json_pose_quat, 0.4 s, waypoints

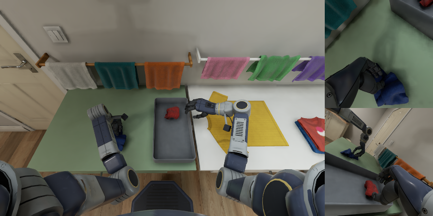R 486 -155 953, 17 44 -88, 33 82 47, 37, tips 15 21 124, 21 73 125, 4 73 125, -13 73 122, -28 76 109. L 433 257 842, -41 1 -91, -91 3 41, 16, tips 15 -32 124, 21 -62 126, 4 -63 125, -12 -63 122, -28 -65 109. Base. Head 0 55. Camera 106 -1 1558, 57 0 -82, 0 -100 0
{"right": {"position": [0.486, -0.155, 0.953], "rotation": [0.044, 0.182, 0.953, 0.238], "gripper": 0.037, "thumb": [0.015, 0.021, 0.124], "index": [0.021, 0.073, 0.125], "middle": [0.004, 0.073, 0.125], "ring": [-0.013, 0.073, 0.122], "little": [-0.028, 0.076, 0.109]}, "left": {"position": [0.433, 0.257, 0.842], "rotation": [0.147, 0.682, -0.701, -0.147], "gripper": 0.016, "thumb": [0.015, -0.032, 0.124], "index": [0.021, -0.062, 0.126], "middle": [0.004, -0.063, 0.125], "ring": [-0.012, -0.063, 0.122], "little": [-0.028, -0.065, 0.109]}, "base": [0.000, 0.000, 0.000], "head": [0.000, 0.961]}

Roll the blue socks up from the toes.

{"right": {"rotation": [0.044, 0.183, 0.953, 0.237], "index": [0.021, 0.071, 0.125], "little": [-0.028, 0.075, 0.109]}, "left": {"position": [0.431, 0.257, 0.818], "rotation": [0.108, 0.689, -0.708, -0.110], "gripper": 0.007, "thumb": [0.015, -0.037, 0.123], "index": [0.021, -0.059, 0.125], "middle": [0.004, -0.061, 0.125], "ring": [-0.012, -0.058, 0.122], "little": [-0.028, -0.061, 0.109]}}
